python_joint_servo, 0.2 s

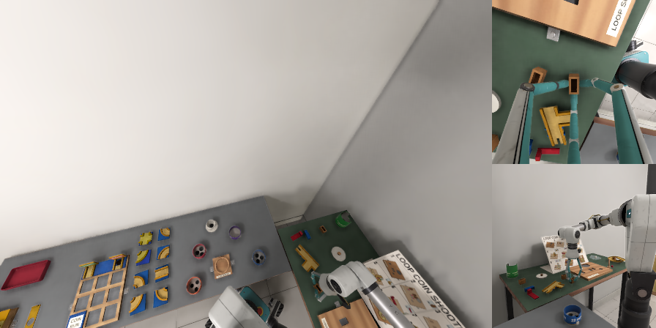R joints 78 62 -93 127 -105 82 116, 348 -196 25, 0 0 -100, -65 76 0, 21, tips 0 -17 199, 15 9 199, -14 8 199. Torso joints 344. Base. Head 40 50. Camera 72 40 1065, 49 41 -76, 64 -77 -1
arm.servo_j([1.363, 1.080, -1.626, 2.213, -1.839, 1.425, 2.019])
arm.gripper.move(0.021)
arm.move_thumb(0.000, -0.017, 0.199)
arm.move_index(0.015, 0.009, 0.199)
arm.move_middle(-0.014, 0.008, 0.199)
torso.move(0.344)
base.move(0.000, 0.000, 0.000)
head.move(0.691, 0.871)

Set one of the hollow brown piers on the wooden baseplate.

arm.servo_j([1.366, 1.081, -1.625, 2.214, -1.836, 1.427, 2.018])
arm.gripper.move(0.006)
arm.move_thumb(0.000, -0.011, 0.197)
arm.move_index(0.007, 0.004, 0.197)
arm.move_middle(-0.006, 0.004, 0.196)
